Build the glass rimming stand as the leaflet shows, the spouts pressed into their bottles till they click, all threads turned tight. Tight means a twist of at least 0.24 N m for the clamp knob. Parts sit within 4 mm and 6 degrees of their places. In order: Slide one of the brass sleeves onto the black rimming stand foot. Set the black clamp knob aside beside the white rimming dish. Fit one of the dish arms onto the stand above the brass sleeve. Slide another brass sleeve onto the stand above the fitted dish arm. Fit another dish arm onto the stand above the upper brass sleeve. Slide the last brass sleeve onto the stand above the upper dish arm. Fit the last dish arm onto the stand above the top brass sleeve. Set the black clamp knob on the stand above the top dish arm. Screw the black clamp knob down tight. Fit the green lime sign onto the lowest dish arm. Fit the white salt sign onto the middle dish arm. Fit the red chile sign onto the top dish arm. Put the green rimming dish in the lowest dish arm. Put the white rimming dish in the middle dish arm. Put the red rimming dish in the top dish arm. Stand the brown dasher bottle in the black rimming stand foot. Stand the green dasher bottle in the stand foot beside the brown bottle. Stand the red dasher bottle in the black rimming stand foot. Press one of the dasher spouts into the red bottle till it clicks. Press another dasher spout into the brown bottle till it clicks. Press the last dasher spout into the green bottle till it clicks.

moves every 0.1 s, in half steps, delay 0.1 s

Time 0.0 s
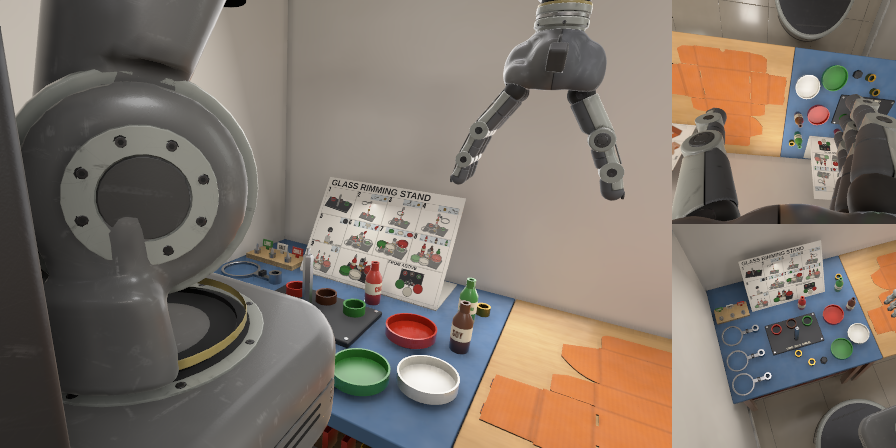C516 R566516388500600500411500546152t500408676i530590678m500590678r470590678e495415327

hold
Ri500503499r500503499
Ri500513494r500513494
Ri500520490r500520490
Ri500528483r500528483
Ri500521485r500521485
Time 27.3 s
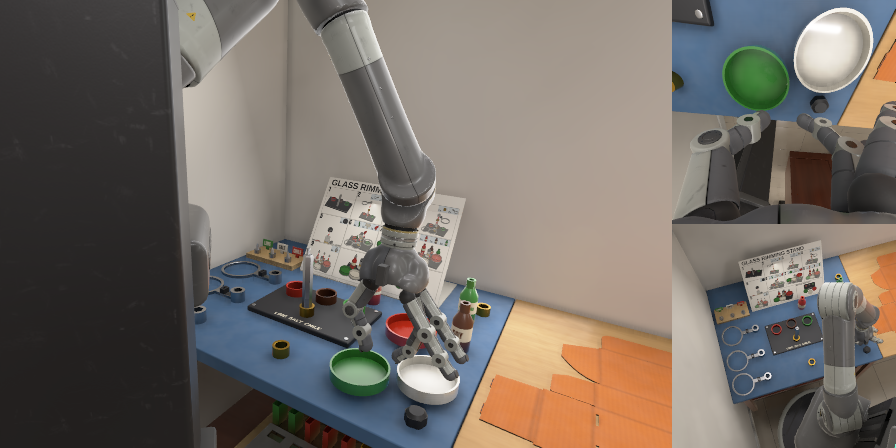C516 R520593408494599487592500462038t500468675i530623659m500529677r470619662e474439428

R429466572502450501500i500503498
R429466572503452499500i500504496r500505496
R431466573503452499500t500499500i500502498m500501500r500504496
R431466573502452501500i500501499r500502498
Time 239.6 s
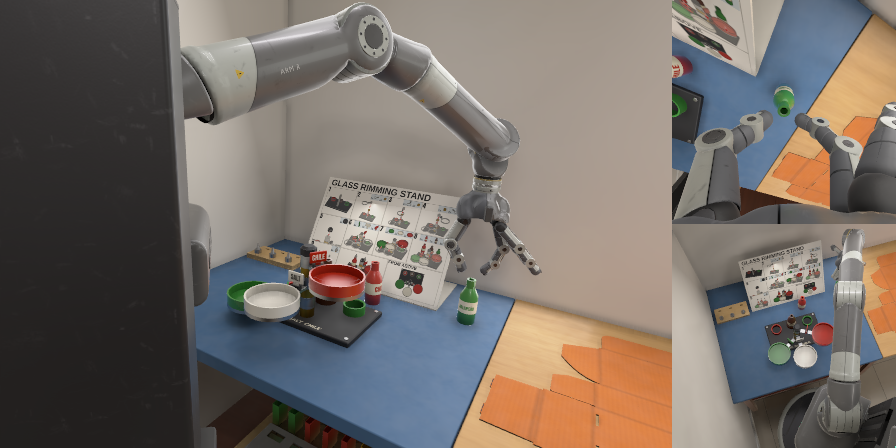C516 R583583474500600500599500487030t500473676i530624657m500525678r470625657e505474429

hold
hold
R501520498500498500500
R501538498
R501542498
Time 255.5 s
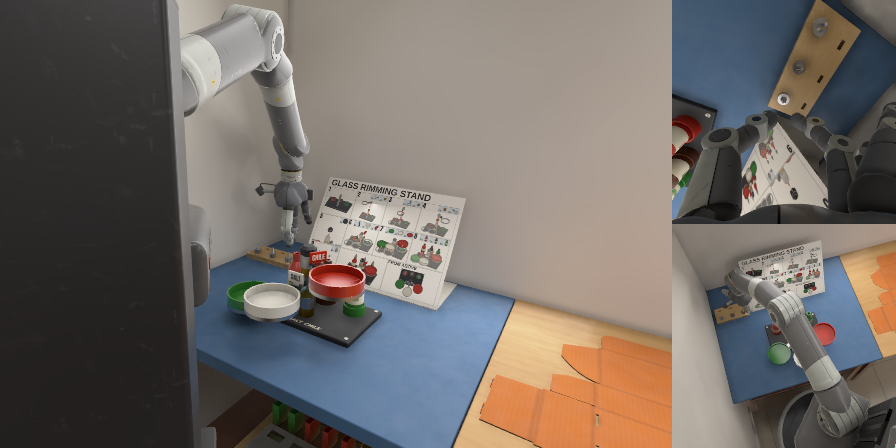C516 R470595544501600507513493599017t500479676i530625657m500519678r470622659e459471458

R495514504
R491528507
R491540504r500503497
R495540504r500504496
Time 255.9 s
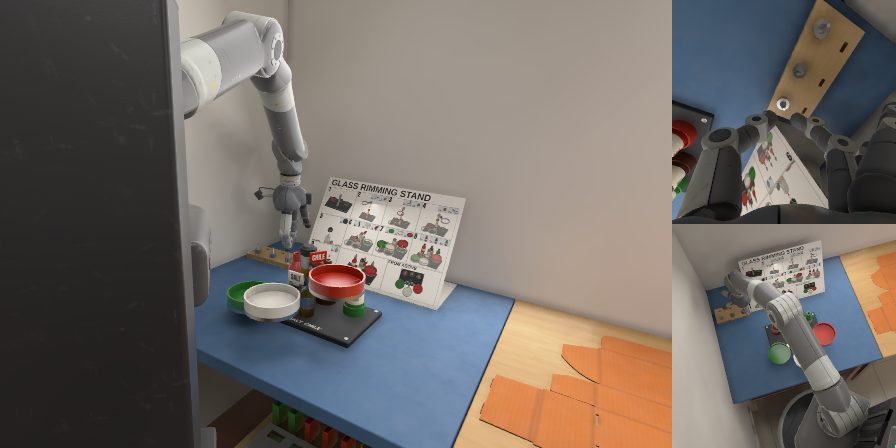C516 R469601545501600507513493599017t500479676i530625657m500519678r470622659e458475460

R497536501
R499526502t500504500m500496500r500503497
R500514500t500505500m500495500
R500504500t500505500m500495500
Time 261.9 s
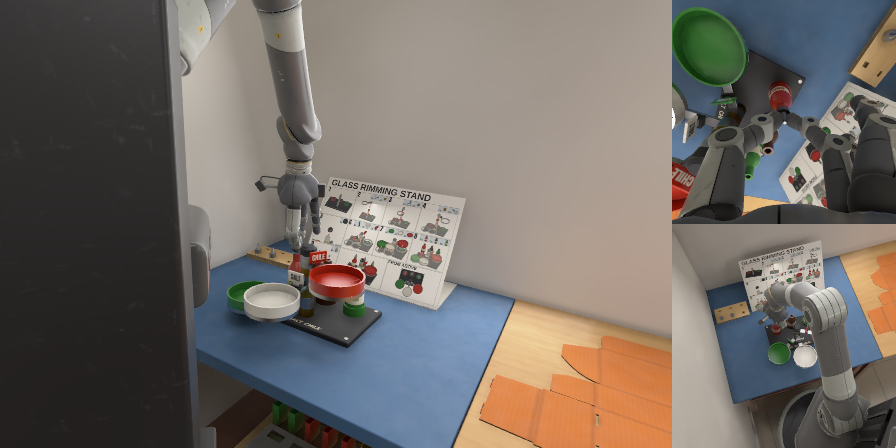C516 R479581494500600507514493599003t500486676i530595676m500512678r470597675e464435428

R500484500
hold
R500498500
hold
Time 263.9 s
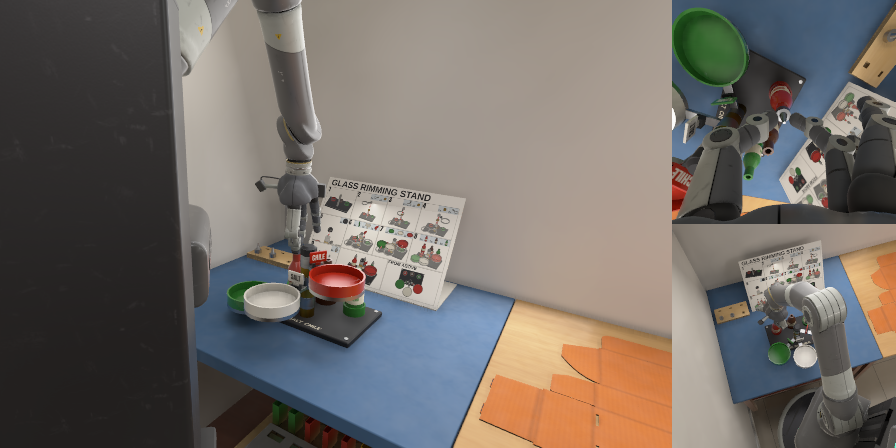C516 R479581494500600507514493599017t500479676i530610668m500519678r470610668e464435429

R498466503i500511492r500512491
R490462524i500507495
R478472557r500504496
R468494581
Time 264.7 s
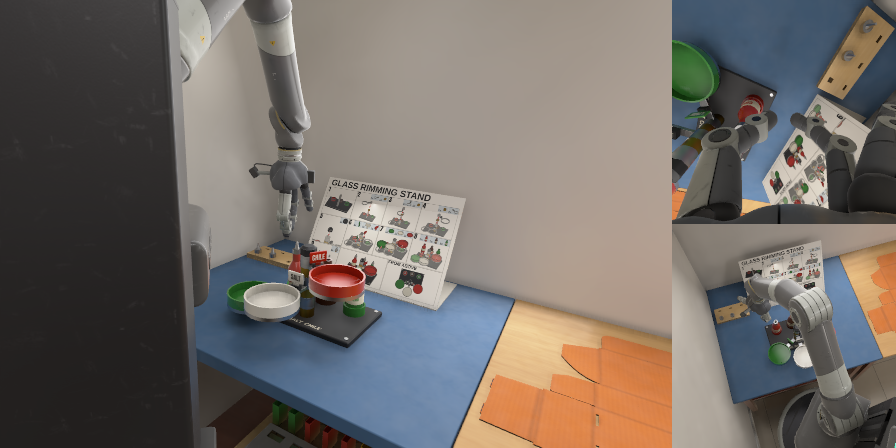C516 R470578518500600506514494599017t500479676i530623659m500519678r470625657e459445442

R465532591e482564559
R466532589i500503497e479568555
R466532589e477572554
R468532586e478576550
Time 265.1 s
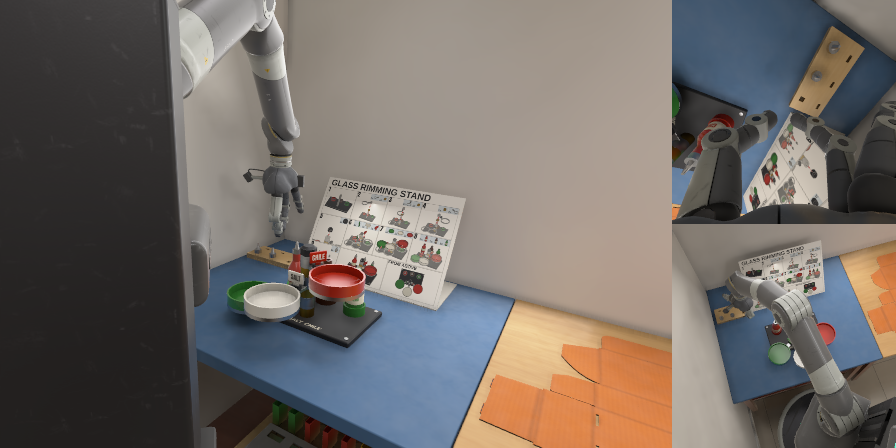C516 R462586538500600506514494599017t500479676i530622659m500519678r470625657e454461455

R469534579501498498500e476580544
R478536557e482570534
R490534529503500499500
R498522508
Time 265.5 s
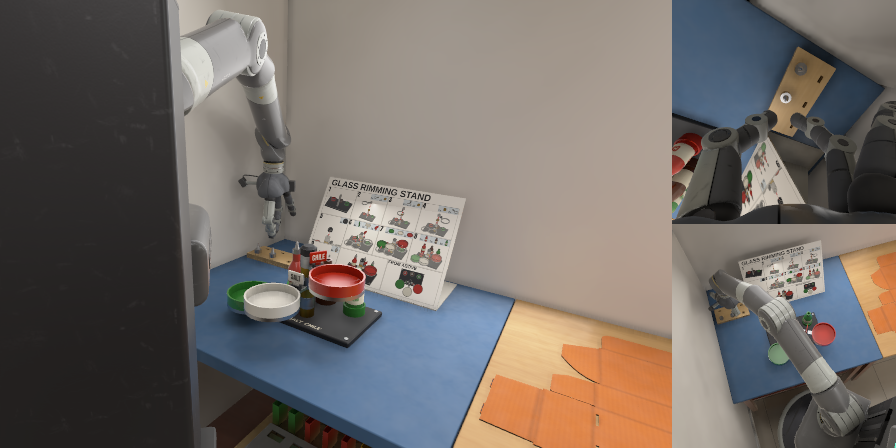C516 R456594553501600505513495599017t500479676i530622659m500519678r470625657e450477463

R500508500
R500502500
hold
hold
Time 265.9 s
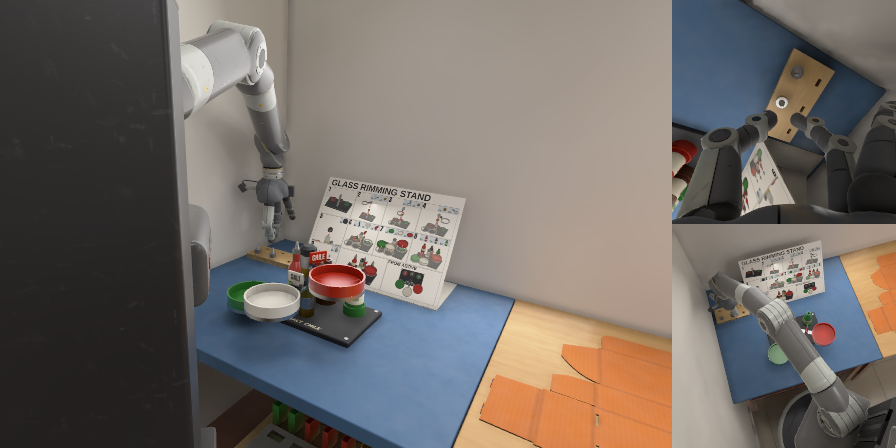C516 R455596553501600507513493599017t500479676i530622659m500519678r470625657e450477463

hold
hold
R500514500
R500528500501500498500
R498540499
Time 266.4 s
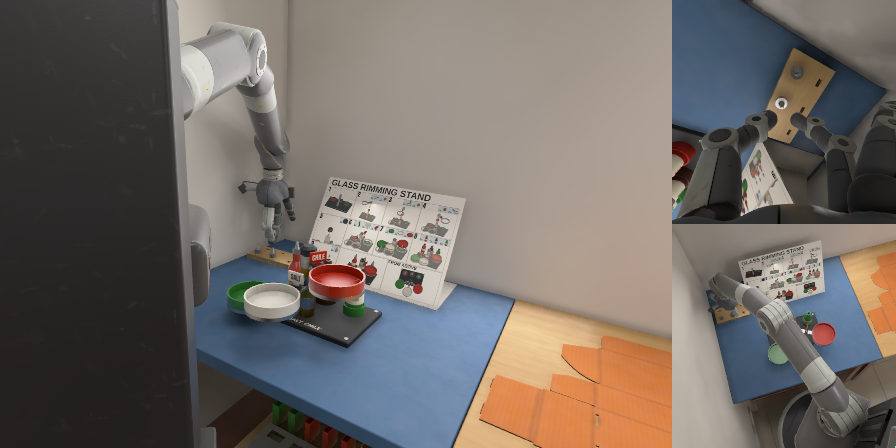C516 R456599553501600507513493599017t500479676i530622659m500519678r470625657e450479464

R500540500
R501536498
R502526501t500505500i500502498m500496500
R500514500m500495500
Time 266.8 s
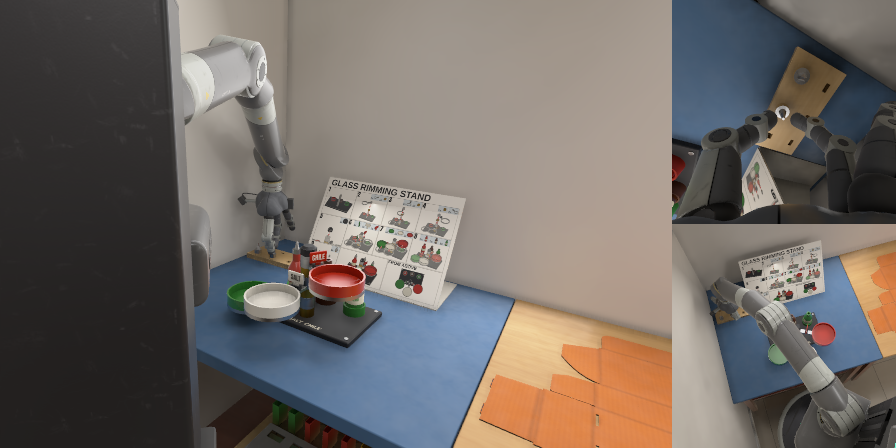C516 R455607553501600507513493599016t500479676i530622659m500518678r470625657e450484465

R500504500t500505500m500495500
Rt500505500i500503497m500495500
Rt500505500m500495500
R500500500t500505500m500495500
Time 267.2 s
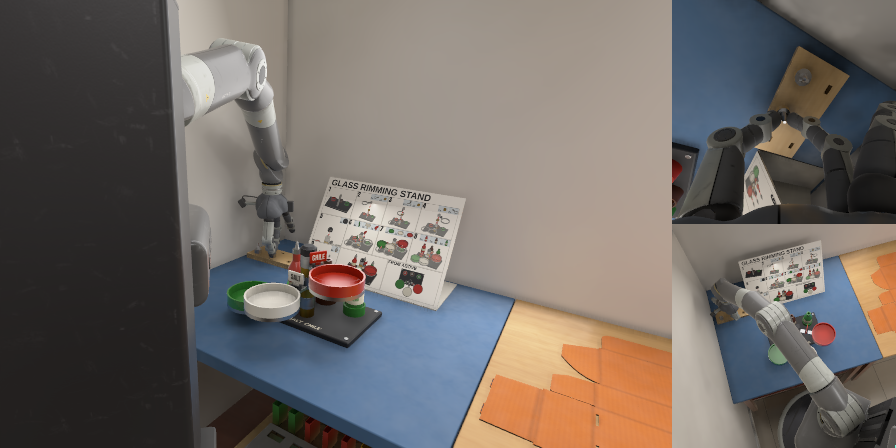C516 R455607553501600507513493599005t500485676i530621660m500513678r470625657e450484465

Rt500502499i500503497m500496498r500499501
R500500500t500504497i500501499m500492496r500495504
R500494500t500507496i500496503m500488494r500493506
R500488500i500493505r500493506
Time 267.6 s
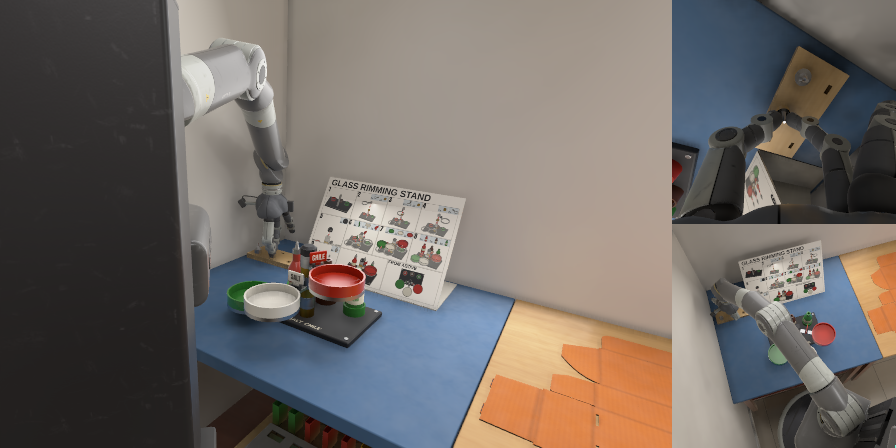C516 R455607553501600507513493599003t500486676i530618663m500512678r470621660e450484465

R500478500t500508497i500493505r500492506
R501472498i500496503r500492506
R501460498r500492506
R500448500i500501499r500492505
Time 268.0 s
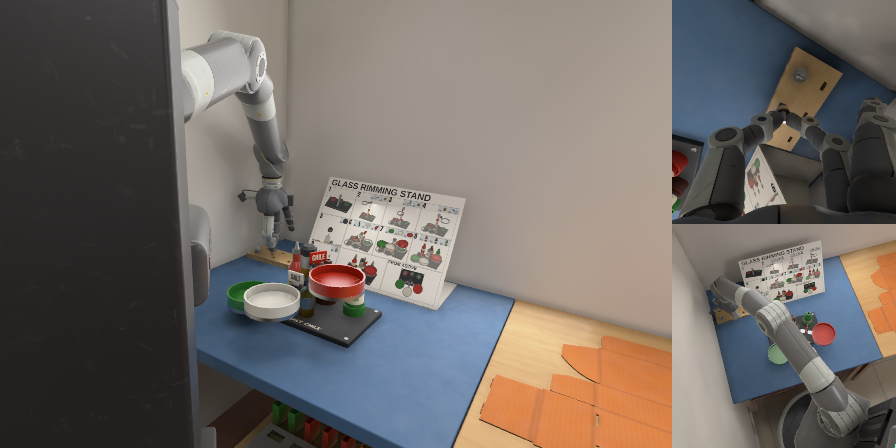C516 R456600553501600507513493599003t500486676i530608670m500512678r470612667e450479464

R500424500r500492505
R501404494500504500500
R511398481500516500500r500494503
R520408466497530501500
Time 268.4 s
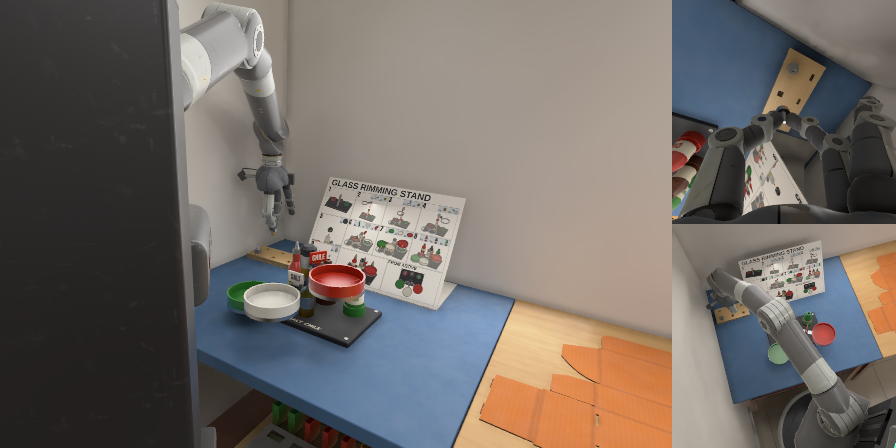C516 R457581551502600508519492598003t500486676i530604673m500512678r470603673e449465458

R531440448497544501500i500504497r500496502
R539472435497558501500r500495502
R542492429499562502500e504450465
R543498430500562500500e502458469
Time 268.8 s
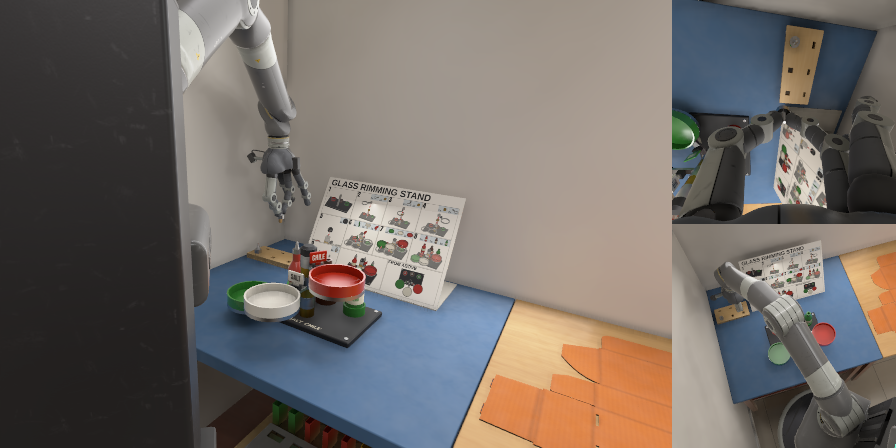C516 R465572538504600507556492582003t500486676i530602674m500512678r470597675e449452450

R544500429498562499500r500497501e496464472
R542498429498562499500
R543498430500562500500
R543500430500562500500
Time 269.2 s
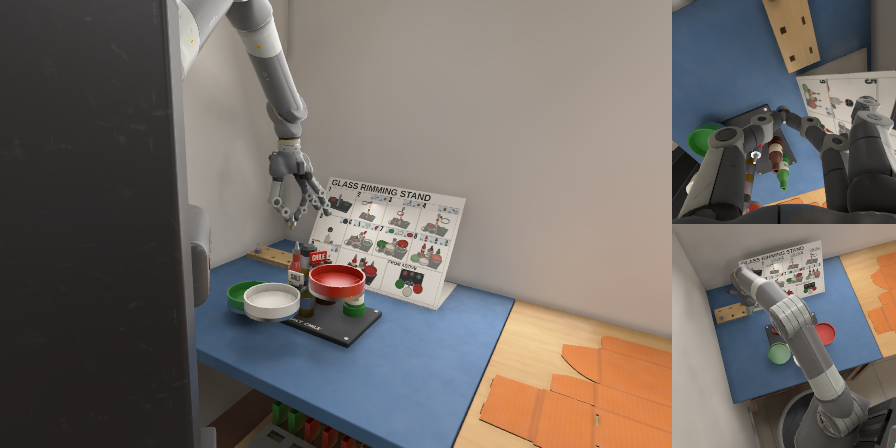C516 R475572522507600504588492546003t500486676i530602674m500512678r470594676e448444444

R543500430497562501500
R543500430497562501500
R543500430498562499500
R543500430500560500500
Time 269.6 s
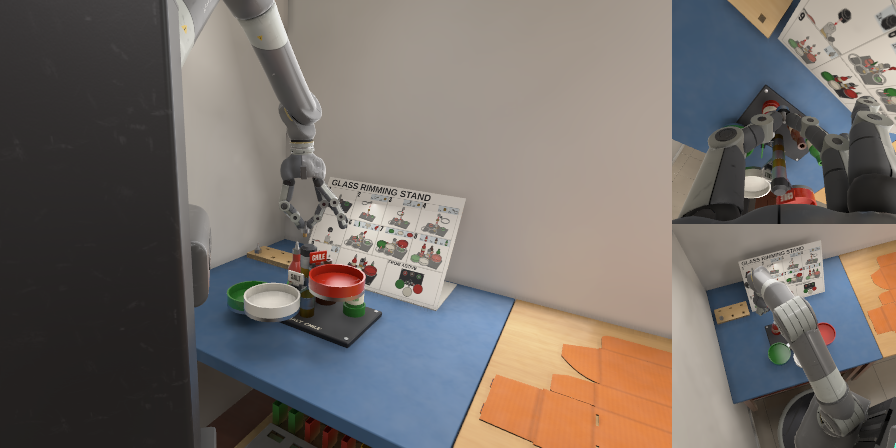C516 R485572507508600500600492499003t500486676i530602674m500512678r470594676e447439439

R543500430500562500500
R543500430498560499500
R542498437498556499500
R535500444500550500500
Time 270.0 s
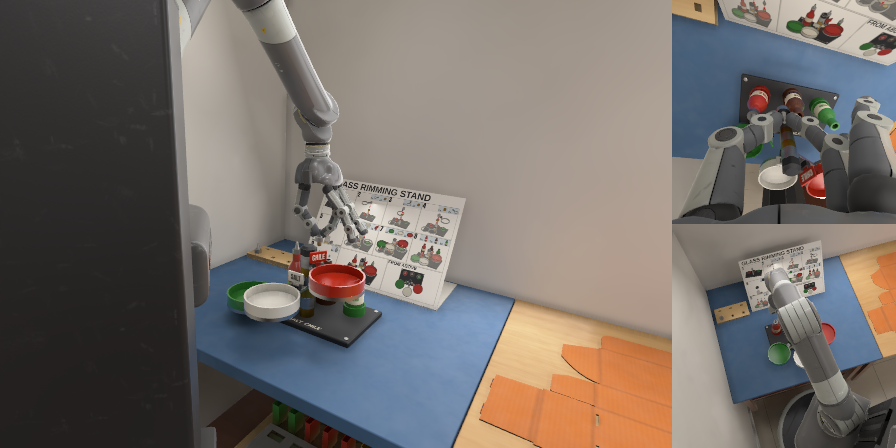C516 R495572491507600497589493454003t500486676i530602674m500512678r470594676e447435436

R525508461500534500500
R514514480498518499500
R504512493
hold
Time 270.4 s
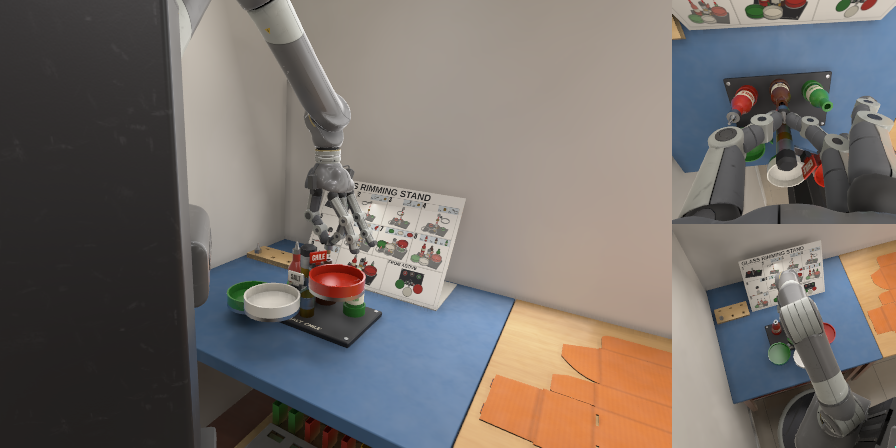C516 R499574486506600495579492439003t500486676i530602674m500512678r470594676e448436436

hold
R501498498500500500500
hold
hold
hold
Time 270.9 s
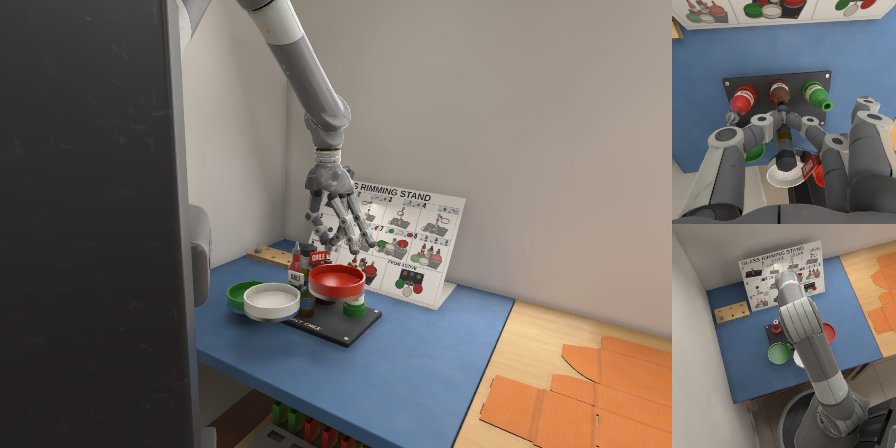C516 R499574486506600495579492440003t500486676i530602674m500512678r470594676e448436436

R497510501498500499500
R497518501497500498500
R499520502
R500516500
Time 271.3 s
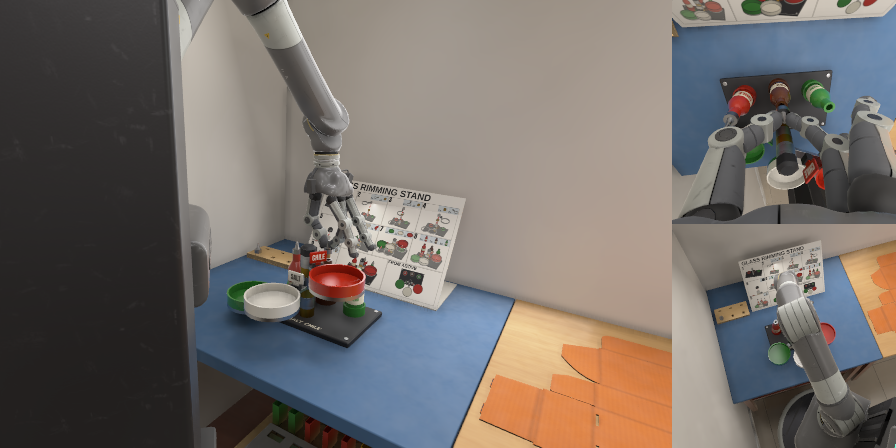C516 R498577486507600494579491440003t500486676i530602674m500512678r470594676e448438438

R501514498
R500514500e510506503
hold
R500502500
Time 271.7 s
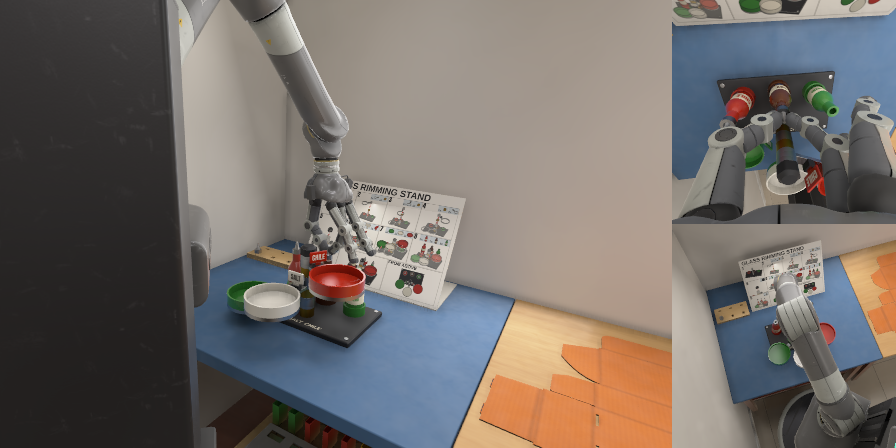C516 R498580486507600494579491440003t500486676i530602674m500512678r470594676e449439439

hold
hold
hold
R500508500
R498516499
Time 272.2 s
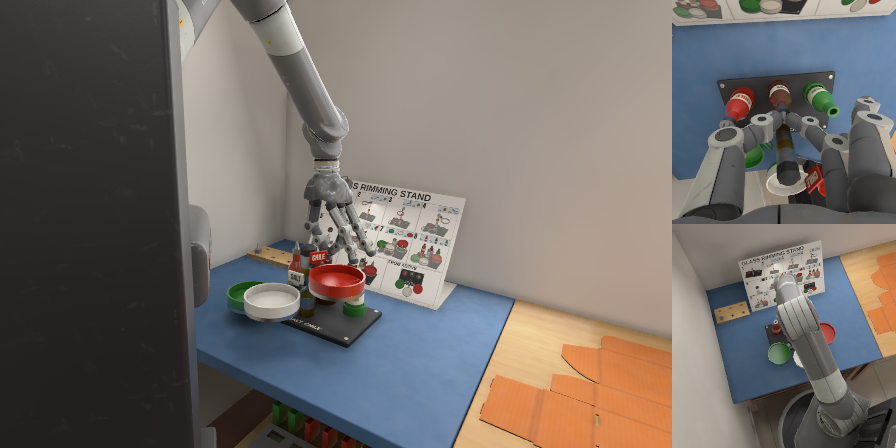C516 R498580486507600494579491440003t500486676i530602674m500512678r470594676e449439439

R498520499
R498526499
R498526499
R500522500
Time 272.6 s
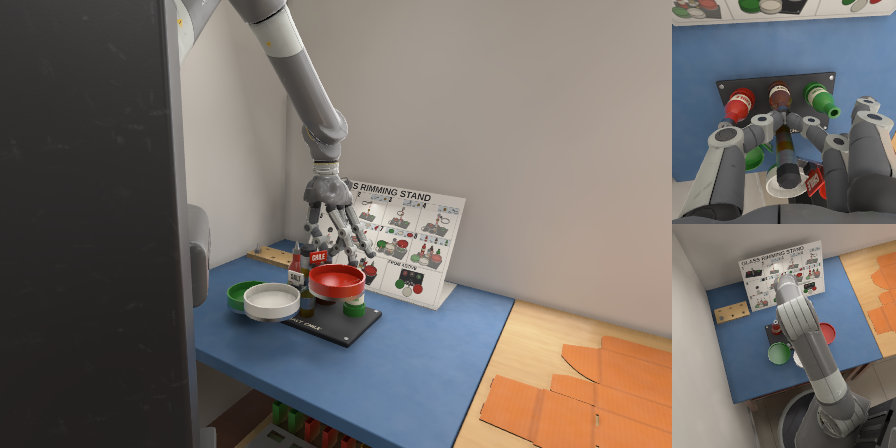C516 R498581486508600494579491440003t500487675i530602674m500513676r470594676e449440440

R501512498
R501498498
R501488498
R500480500
